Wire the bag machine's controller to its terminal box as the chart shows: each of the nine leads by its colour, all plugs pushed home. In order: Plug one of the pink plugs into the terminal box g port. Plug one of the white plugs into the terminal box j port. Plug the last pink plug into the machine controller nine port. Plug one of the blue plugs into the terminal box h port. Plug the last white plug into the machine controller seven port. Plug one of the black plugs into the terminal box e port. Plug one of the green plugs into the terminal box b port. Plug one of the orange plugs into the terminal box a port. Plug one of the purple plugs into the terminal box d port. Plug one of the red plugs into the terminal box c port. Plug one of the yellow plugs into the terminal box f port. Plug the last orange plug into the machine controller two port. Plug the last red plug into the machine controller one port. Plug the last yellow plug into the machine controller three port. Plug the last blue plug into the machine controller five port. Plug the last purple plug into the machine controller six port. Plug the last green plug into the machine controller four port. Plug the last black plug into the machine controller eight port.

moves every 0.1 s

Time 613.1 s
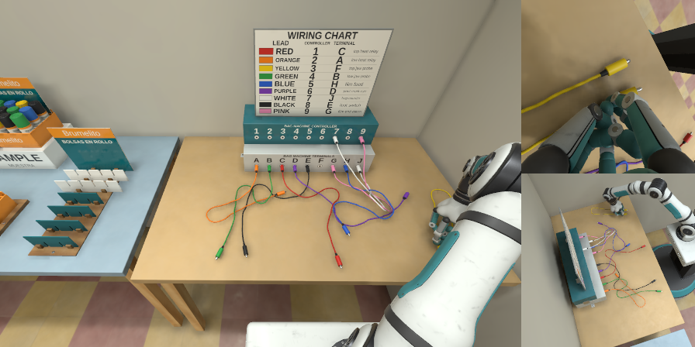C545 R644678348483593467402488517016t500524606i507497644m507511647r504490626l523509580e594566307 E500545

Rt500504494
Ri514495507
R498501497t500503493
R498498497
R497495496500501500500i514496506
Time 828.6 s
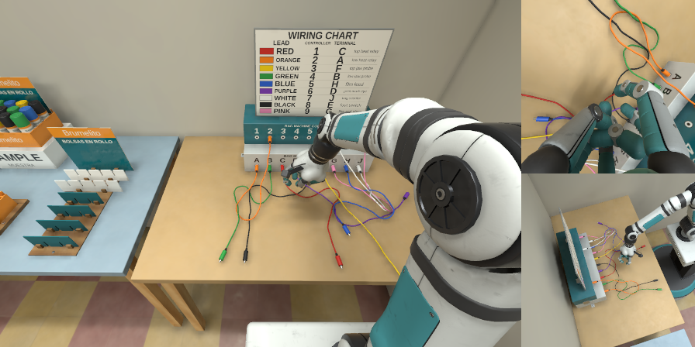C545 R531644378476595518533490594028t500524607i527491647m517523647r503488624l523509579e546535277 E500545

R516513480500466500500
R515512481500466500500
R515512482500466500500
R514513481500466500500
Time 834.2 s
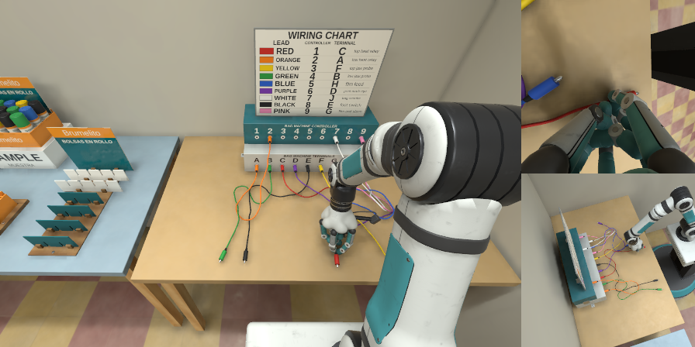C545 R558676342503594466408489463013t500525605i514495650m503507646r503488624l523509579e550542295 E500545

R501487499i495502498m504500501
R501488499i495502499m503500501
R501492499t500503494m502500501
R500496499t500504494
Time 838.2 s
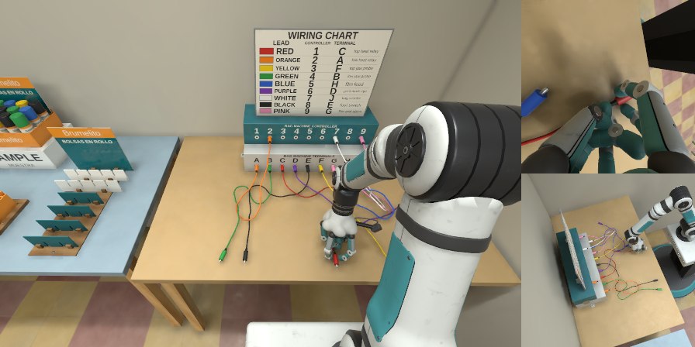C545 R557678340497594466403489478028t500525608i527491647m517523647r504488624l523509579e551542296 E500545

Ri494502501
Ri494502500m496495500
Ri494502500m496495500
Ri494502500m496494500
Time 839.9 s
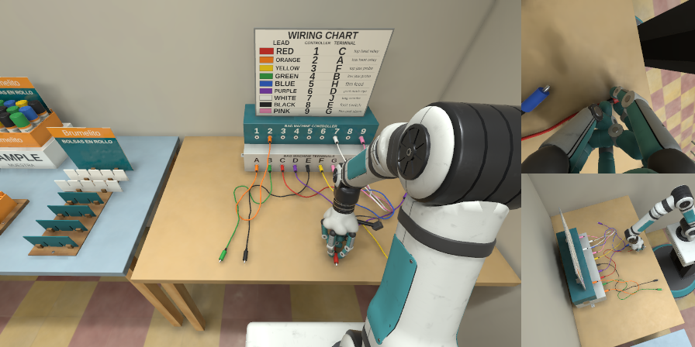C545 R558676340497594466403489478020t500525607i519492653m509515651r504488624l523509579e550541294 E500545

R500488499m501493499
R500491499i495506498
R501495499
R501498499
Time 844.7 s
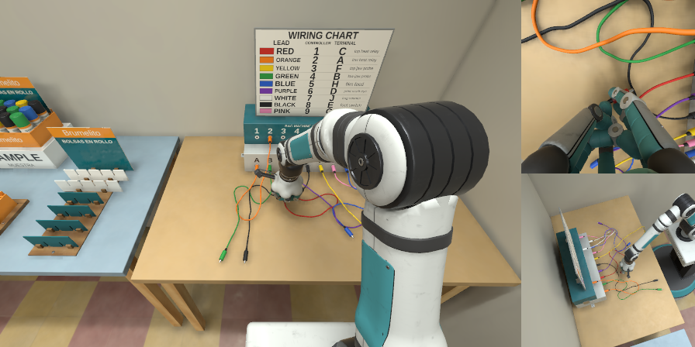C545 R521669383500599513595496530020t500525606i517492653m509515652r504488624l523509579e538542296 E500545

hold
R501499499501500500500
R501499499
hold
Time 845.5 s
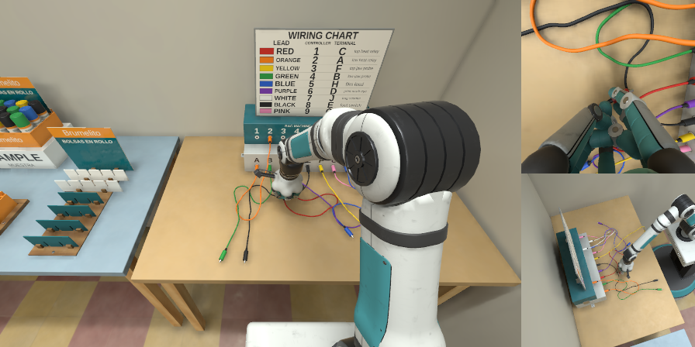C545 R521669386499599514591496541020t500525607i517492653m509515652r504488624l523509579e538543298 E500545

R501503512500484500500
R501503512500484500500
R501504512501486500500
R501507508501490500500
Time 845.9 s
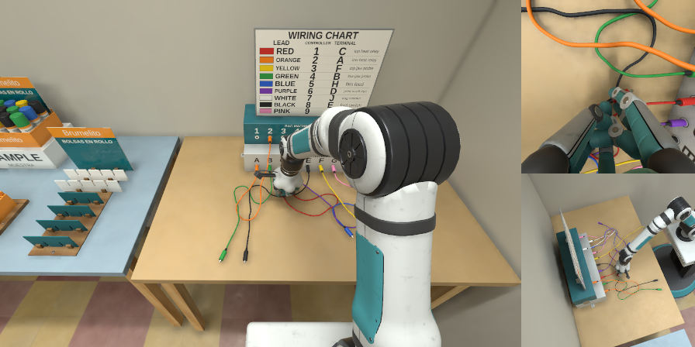C545 R521671391496599514580495560020t500525606i517492653m509515652r504488624l523509579e538546303 E500545

R500510503500495501500
R500507500
R501502499
hold
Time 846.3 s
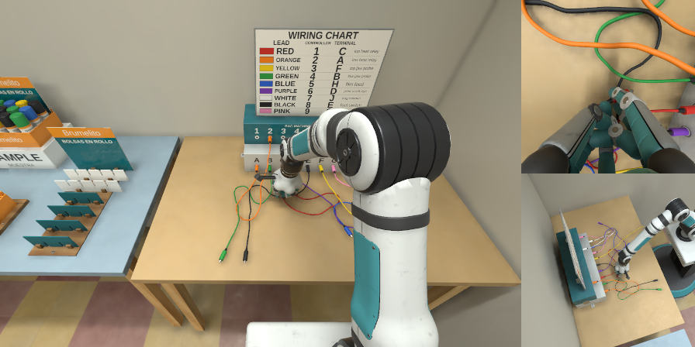C545 R521674392495599513578496562020t500525608i517492653m509515652r504488624l523509579e538547306 E500545

hold
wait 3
R501500499
R501501499
hold
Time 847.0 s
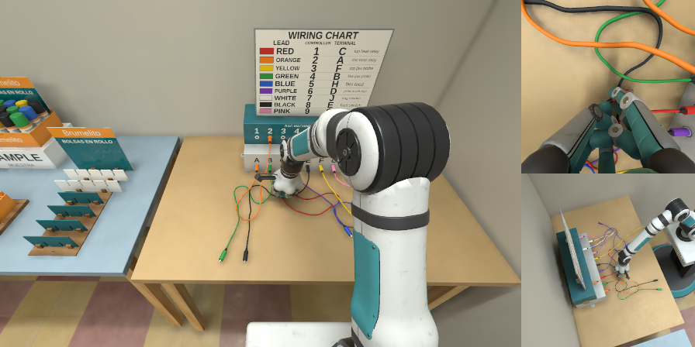C545 R521675392495599513578496562020t500525607i517492653m509515652r504488624l523509579e538548306 E500545

hold
Ri505499500m504505501
Ri507500501m505504500
Ri507501500m506504500
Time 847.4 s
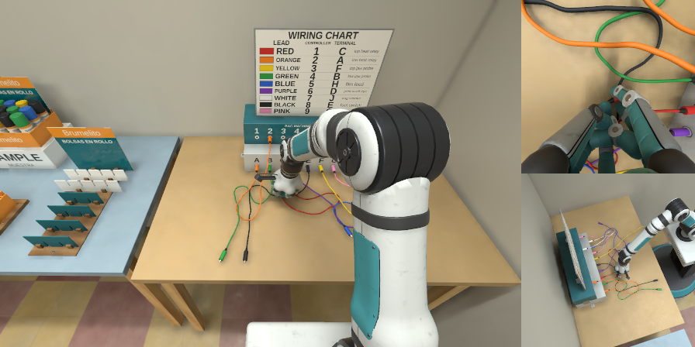C545 R521675392495599513578496562023t500525606i521491653m511518652r504488624l523509579e538548306 E500545

Ri508502500m506504500
Ri507499500m504505500
Rt500503494i504498499m503505500
Ri505497499m503506500
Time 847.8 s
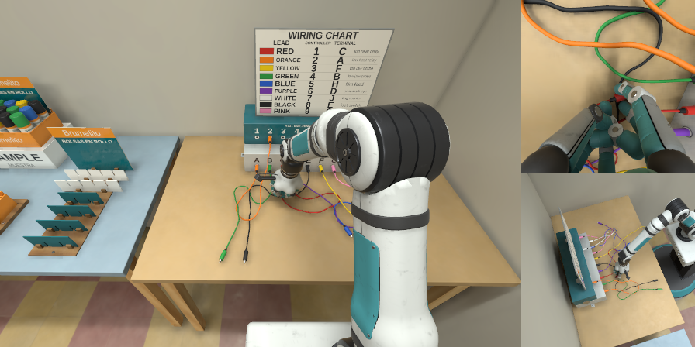C545 R521675392495599513578496562027t500525607i528491652m516522652r504488624l523509579e538548306 E500545

Ri505498499m504506499
Ri505499499m504505499
Ri502499499
Ri500500498m501500498
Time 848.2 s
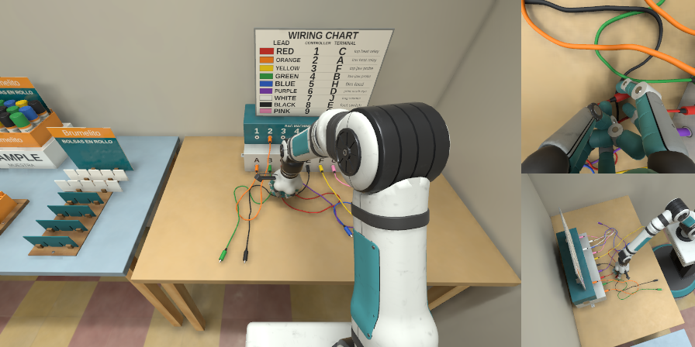C545 R521675392495599513578496562031t500524608i532490651m520527651r504488624l523509579e538548306 E500545

Ri498500498m499499498l498498513
Ri498501498m499498498
Ri497501497m498497497
R501499498502500500500i497501497m498497497
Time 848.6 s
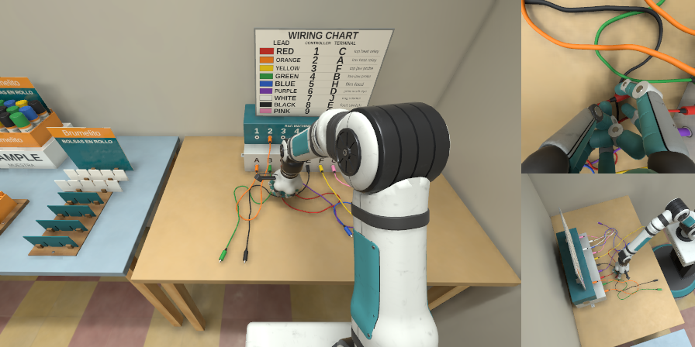C545 R521675392495599514578496562029t500525606i529491648m518524648r504488624l523509579e538548306 E500545

R502501495507501502500i498501498
R503503493510501504500
R504503492512501505500
R503504494512502505500
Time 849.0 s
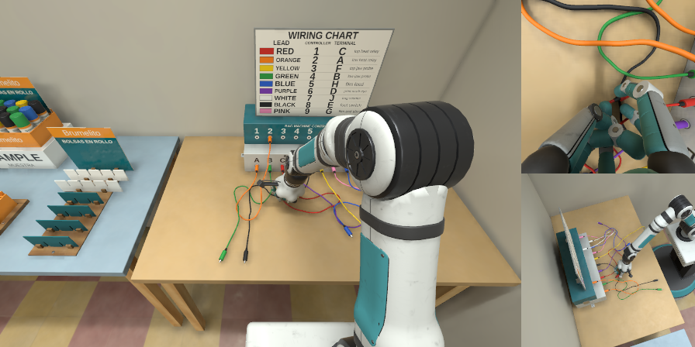C545 R522676390490595529580491560028t500525607i527491647m517523646r504488624l523509579e539545301 E500545

R502505496509502503500
R501505498506501502500
R501503499503500501500
hold
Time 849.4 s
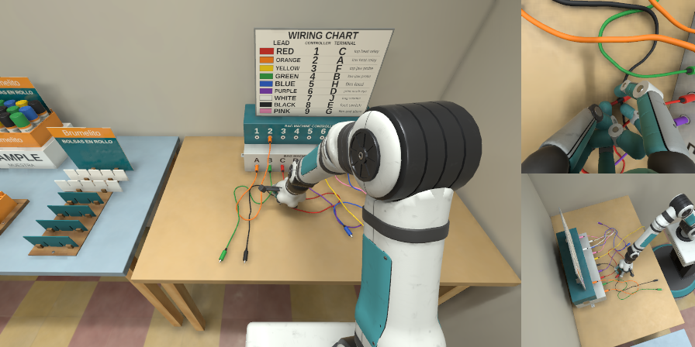C545 R522678389488593536581488558028t500525606i527491647m517523646r504488624l523509579e540544300 E500545

Rt500503494
hold
hold
Ri493502500m496495501
Ri494502501
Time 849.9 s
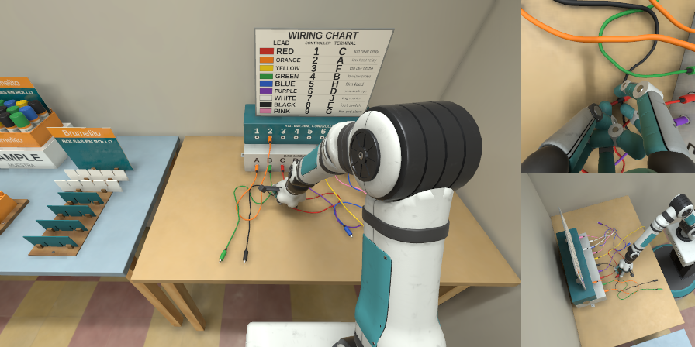C545 R522678389488593536581488558027t500524607i527491647m516522647r504488624l523509579e540544300 E500545

Ri494502501
Ri494502500m496494499
Rt500504493
hold
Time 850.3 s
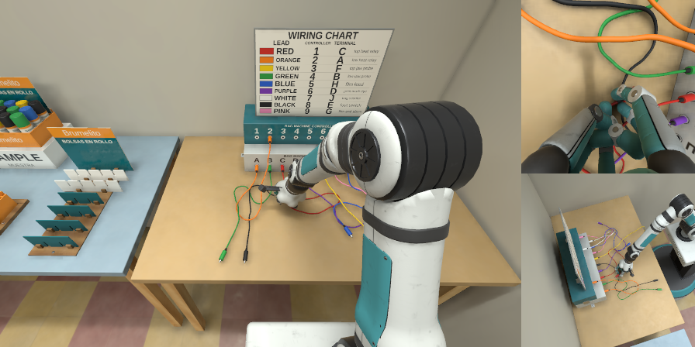C545 R522678390488593536581488558024t500525605i519494647m514518648r504488624l523509579e540544300 E500545

Rt500503494
Rt500503494
hold
hold
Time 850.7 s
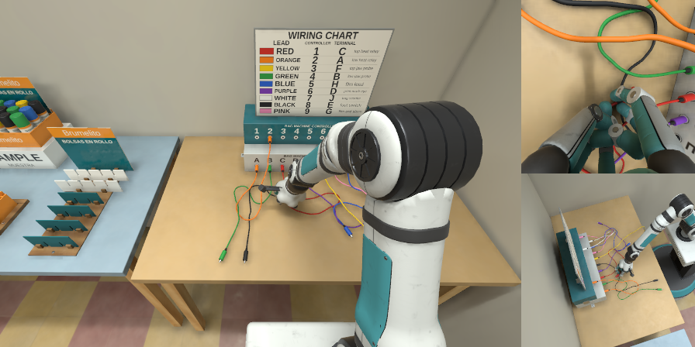C545 R522678390488592536581488558023t500525606i518494647m513517648r504488624l523509579e540544300 E500545

R500500499
R500501500
hold
Rl498498512
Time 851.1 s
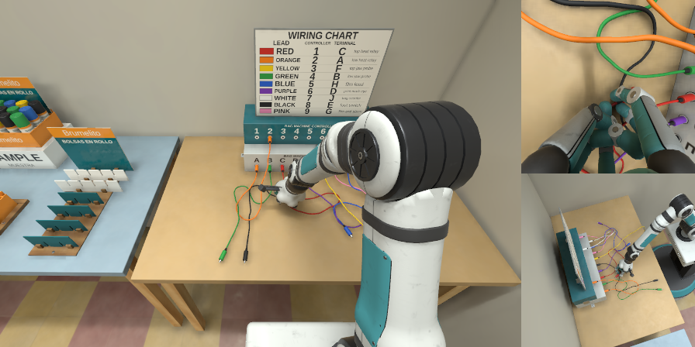C545 R522678390488592536581488558023t500525606i518494647m512517647r504488624l523509579e540544300 E500545

hold
hold
Ri494502500m496495500
hold
Ri494502500m496494500
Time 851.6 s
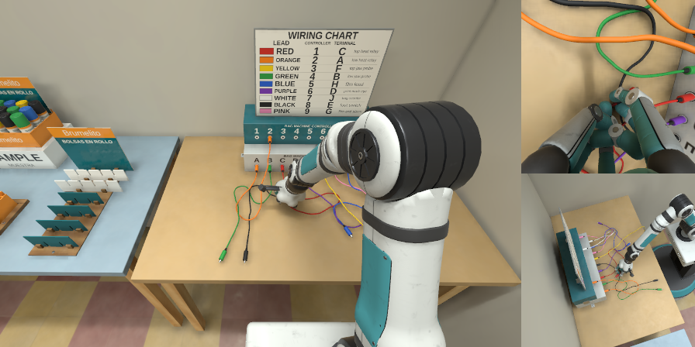C545 R522678390488592536581488557022t500525606i515495648m511516648r504488624l523509579e540544300 E500545

Ri494502499
Ri494503499m497494499
Ri494503499m498494499
Rt500503494i494504499m498493499
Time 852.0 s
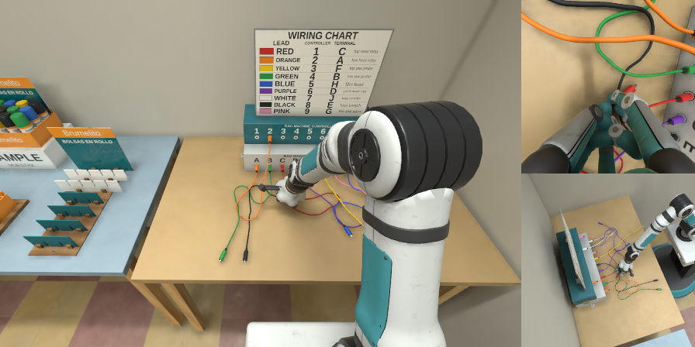C545 R522677390488592537581488557021t500525605i511496648m510515649r504489624l523509579e540544300 E500545

Rt500503494i493505498
Ri491507495m499492499
Rt500503494i492508494m499491498
hold
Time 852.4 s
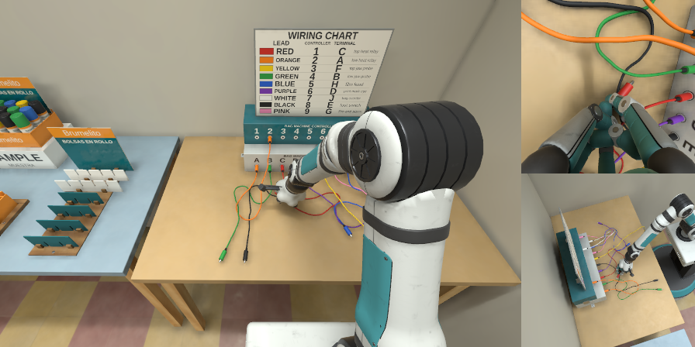C545 R522677390488592537581488557020t500525606i506497647m510515651r504488624l523509579e540544300 E500545

hold
hold
R500502498
R500501498
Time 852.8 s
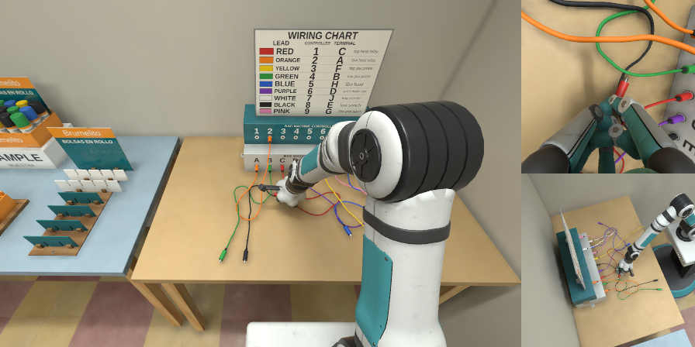C545 R522677390488592537581488557020t500525605i503499645m510514651r504489624l523509579e540544300 E500545

R500499499
R500496499
R500495499
R500494499
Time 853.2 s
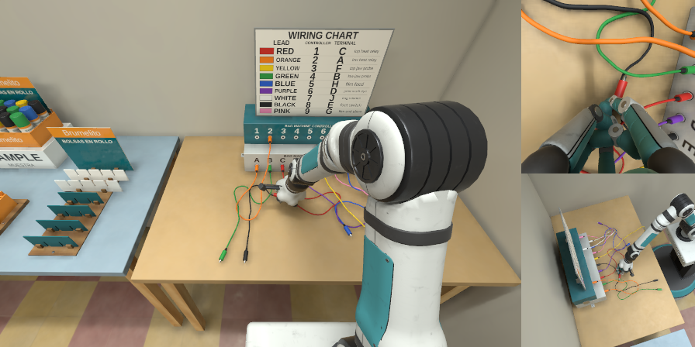C545 R522676390488593536581488558020t500525605i502499644m511514651r504489624l523509579e540543299 E500545

R501496499
hold
hold
hold
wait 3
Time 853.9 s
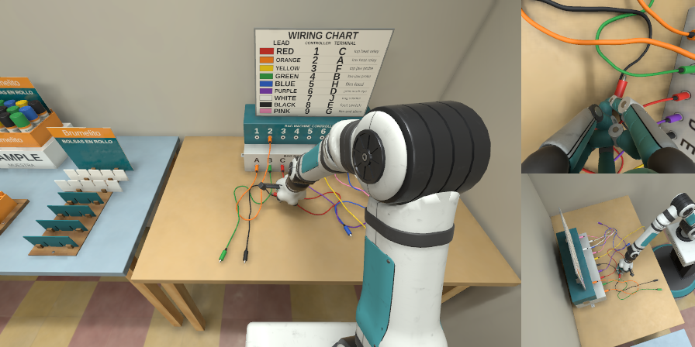C545 R522675390488593536581488558020t500525605i502499644m511514651r504489624l523509579e540543298 E500545

R500499498500504500500
R499499498500508500500
R498499497500510500500
R499499497500510500500
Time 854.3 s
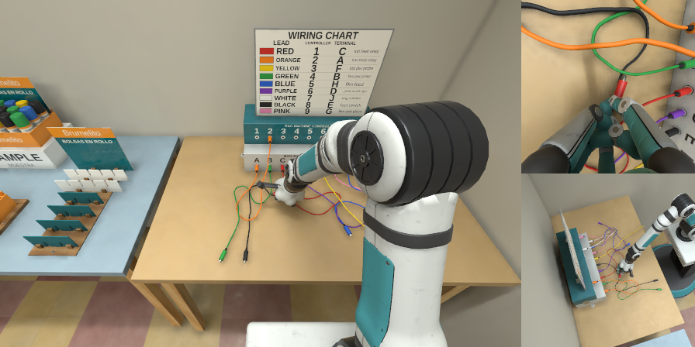C545 R521675389492593536586488549020t500525606i502499644m511514651r504489624l523509579e539543298 E500545

R499499497500509500500
R498499497500509500500
R498500497501509500500
R499502498501508500500
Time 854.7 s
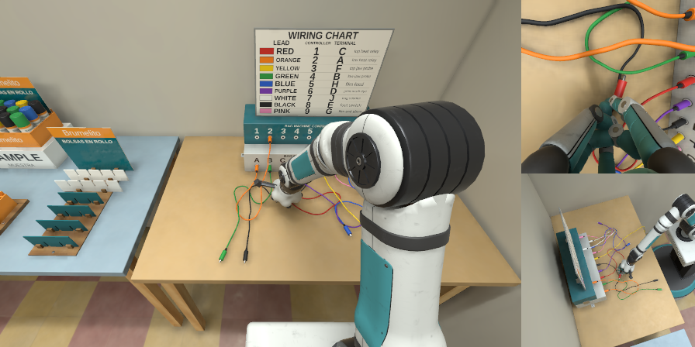C545 R520676388497593538592488537020t500525605i502499644m511514651r504489624l523510579e537543297 E500545

R500504499500505500500
R501506499
hold
hold
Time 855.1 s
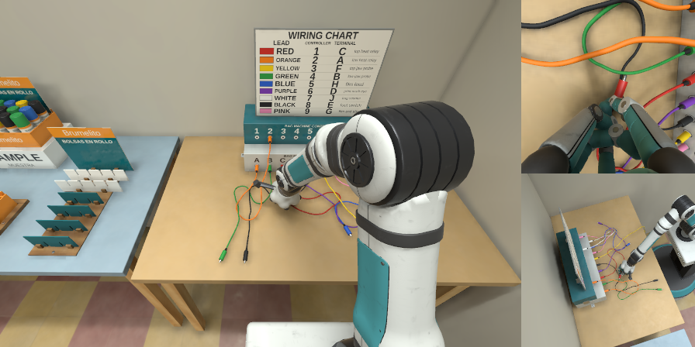C545 R520677388499593538594488533020t500525606i502499644m511513651r504488624l523509579e537543298 E500545

Ri510497504
Ri509498504
Rt500503494i510498504
Ri512500505
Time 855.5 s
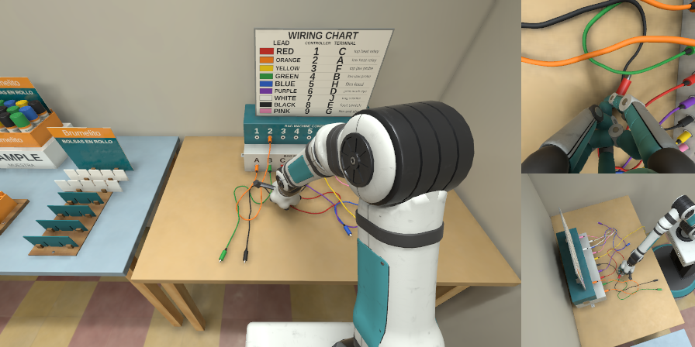C545 R520678388499593538594488533020t500525605i505496645m513512651r504489624l523510579e537543298 E500545

Ri514501505
Ri507500501m498510500
R501500499t500503494i507499501m495512500
Rt500503494i506498500m495512500
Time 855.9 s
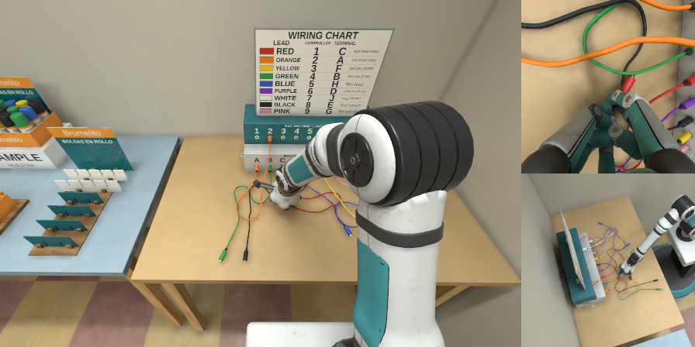C545 R520678388499593538594488533022t500525606i512496647m512517651r504488624l523509579e537543298 E500545

Ri506497500m496511499
Rt500503493m500508499
Ri502498500m505504500
Rt500503494i500499500m508495499
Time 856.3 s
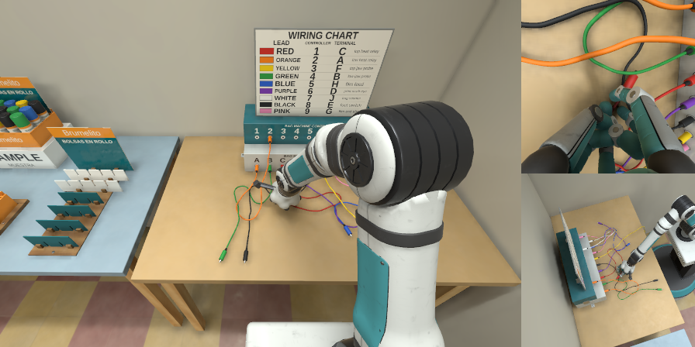C545 R520678388499593538594488533027t500525604i517493647m510527650r504489624l523510579e537543298 E500545

Rm502489497
Ri500501500m498490496
Rt500503494m496493497
Rt500503495
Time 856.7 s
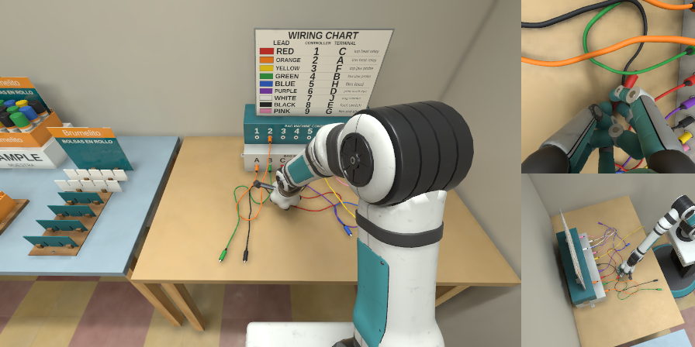C545 R520678388499593538594488533022t500525605i517493647m512516647r504489624l523509579e537543298 E500545

Ri500501500
hold
hold
Ri494503500m496495500
